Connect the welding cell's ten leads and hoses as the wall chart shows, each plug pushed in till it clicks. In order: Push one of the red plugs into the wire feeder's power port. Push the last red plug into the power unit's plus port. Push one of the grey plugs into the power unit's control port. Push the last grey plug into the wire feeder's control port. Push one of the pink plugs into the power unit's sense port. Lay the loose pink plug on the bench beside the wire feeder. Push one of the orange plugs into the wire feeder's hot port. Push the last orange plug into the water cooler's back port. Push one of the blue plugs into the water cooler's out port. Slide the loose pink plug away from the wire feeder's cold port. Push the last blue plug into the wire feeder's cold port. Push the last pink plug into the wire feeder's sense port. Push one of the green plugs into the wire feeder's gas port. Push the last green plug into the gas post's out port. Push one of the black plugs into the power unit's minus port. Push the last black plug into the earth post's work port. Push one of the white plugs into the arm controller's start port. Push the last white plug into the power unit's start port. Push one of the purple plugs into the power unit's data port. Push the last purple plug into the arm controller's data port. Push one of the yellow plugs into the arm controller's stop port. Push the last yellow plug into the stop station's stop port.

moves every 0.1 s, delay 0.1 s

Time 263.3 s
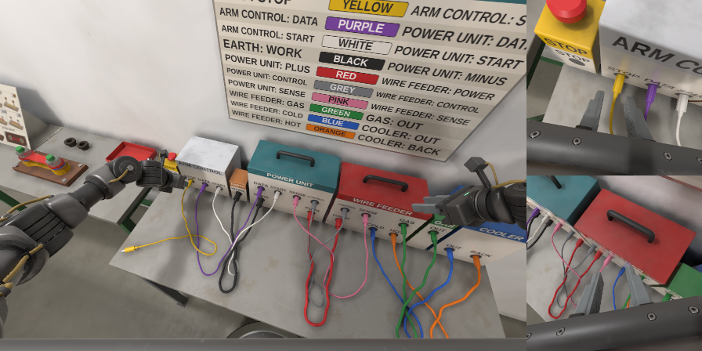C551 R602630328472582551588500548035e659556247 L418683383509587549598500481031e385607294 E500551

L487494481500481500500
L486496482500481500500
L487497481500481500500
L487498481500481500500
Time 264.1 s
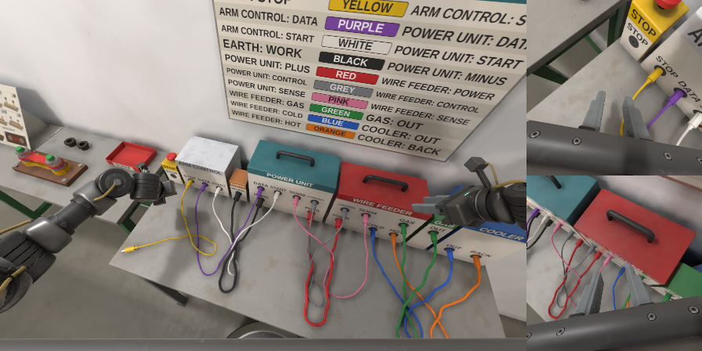C551 R602630328472582551588500548035e659556247 L408679368483587547594500535027e380613283 E500551

L487501482500481500500e507510494
L488502481500481500500
L488501482500481500500
L488502482499481500500
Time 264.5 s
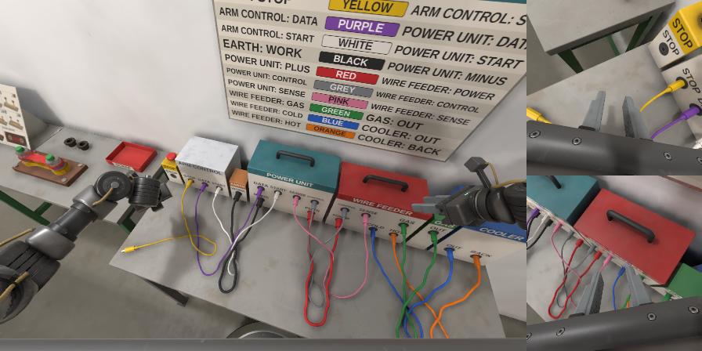C551 R602630328472582551588500548035e659556247 L402680360471587540580499559027e382617279 E500551

L488503482499480500500
L488503482500481501500e526523487
L488504482500481501500e528526483
L488505481499481500500e527523483
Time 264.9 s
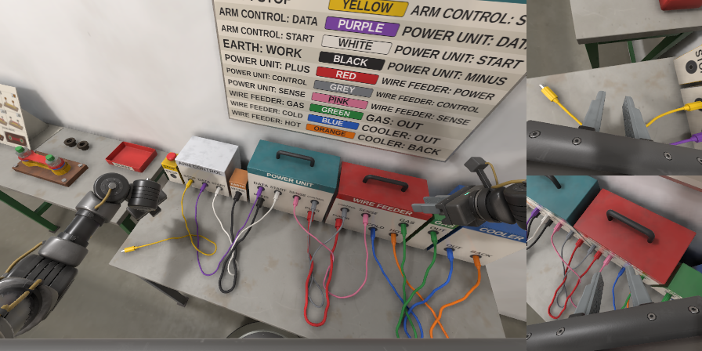C551 R602630328472582551588500548035e659556246 L397681351460587529559500581027e392628273 E500551

L488504480500480500500e523519484
L488504480500480501500e517514485
L488505480500481501500
L489506480499481501500
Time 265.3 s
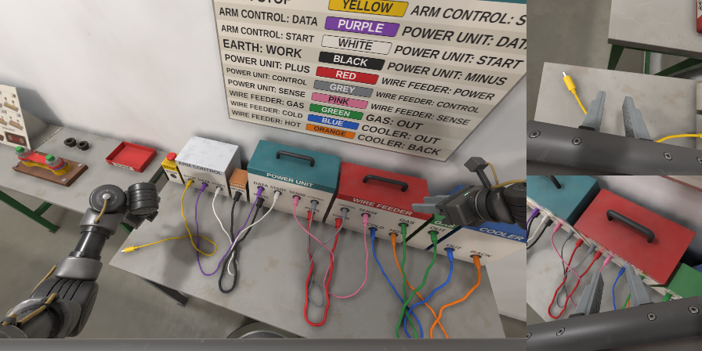C551 R602630328472582551588500548035e659556247 L392682345454587519537500593027e399634269 E500551

L489506480500481501500
L488506480500481500500
L488507480500481500500
L488509479500481500500
